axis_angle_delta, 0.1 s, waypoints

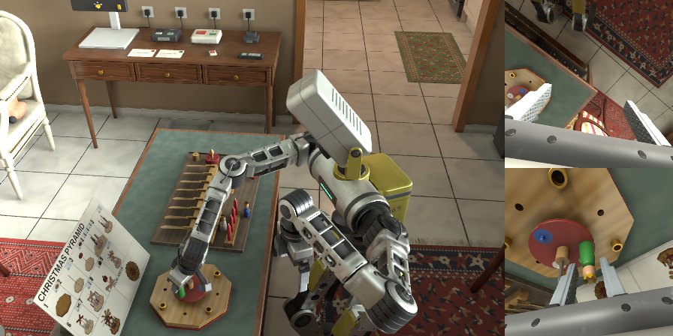R 569 -31 899, 24 -31 -92, 79 61 0, 34. L 311 230 1150, 0 0 -100, 0 100 0, 110. Base. Camera 657 1003 2097, -24 -76 -60, -95 32 -2

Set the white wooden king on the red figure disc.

right position: 0.0 0.0 0.1; rotation: -0.58 -0.81 0.04 0.5
left position: 0.0 0.0 -0.1
